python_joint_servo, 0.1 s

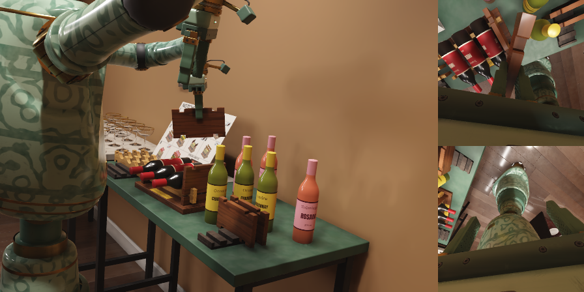R joints 138 71 -98 130 -94 127 -132, 278 -269 451, -9 13 -99, -48 -88 -7, 110. L joints 90 44 -76 116 125 -120 91, 440 171 311, 13 -3 -99, -36 -93 -2, 14. Torso joints 378. Base. Camera 32 -1117 495, 34 92 -20, 94 -33 9
right.servo_j([2.412, 1.237, -1.705, 2.270, -1.642, 2.214, -2.302])
right.gripper.move(0.110)
left.servo_j([1.562, 0.760, -1.320, 2.027, 2.187, -2.101, 1.583])
left.gripper.move(0.014)
torso.move(0.378)
base.move(0.000, 0.000, 0.000)

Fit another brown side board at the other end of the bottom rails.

right.servo_j([2.413, 1.236, -1.705, 2.269, -1.643, 2.216, -2.303])
left.servo_j([1.500, 0.916, -1.308, 2.073, 2.105, -2.057, 1.607])
left.gripper.move(0.000)
